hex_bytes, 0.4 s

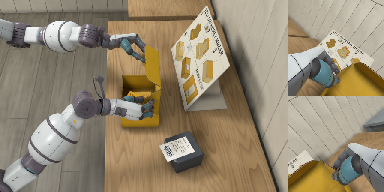R 36 1020 903, 59 43 68, 75 1 -66, 0, tips 22 47 153, 30 69 155, 6 66 154. L 21 1023 1163, 69 42 -59, -65 1 -76, 0, tips 22 -47 154, 30 -69 155, 6 -66 154. Base. Camera 1197, 1 74 68, 100 -2 0

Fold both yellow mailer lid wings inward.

8037558058C4817799FFF81279781580485E81C7FE8217FB8138A480B733819860FFF7F98788167FA7A18177FD7D5811800800800
